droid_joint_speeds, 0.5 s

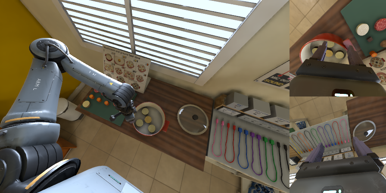R joints -10 135 5 103 -69 41 117, 413 -490 1196, 0 0 -100, 0 100 0, 94. L joints 97 43 -117 134 -70 -12 136, 313 190 920, 0 0 -100, 66 75 0, 66. Torso joints 765. Base. Head 29 64. Camera 214 30 1557, 38 21 -90, 48 -88 0

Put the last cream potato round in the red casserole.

[0.00, 0.00, 0.00, 0.00, 0.00, 0.00, 0.00, 0.00, 0.12, 0.96, -0.16, 0.09, -0.07, -0.06, -0.86, 0.28, 0.000, 0.000, 0.000, 0.000, 0.00, 0.00]
